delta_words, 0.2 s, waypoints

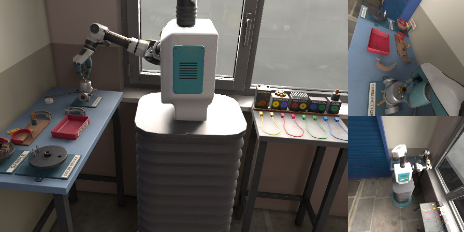R -421 589 1467, 0 100 0, -65 0 -76, 2, tips 15 34 124, 16 58 125, 7 44 64, -10 41 57, -22 41 52. Base. Camera 727, 2 47 88, 100 -4 0

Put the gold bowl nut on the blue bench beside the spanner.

R up 3 tipaway 0 close 1t502514496i503487495m500500498r499501499l500500499 B500500500
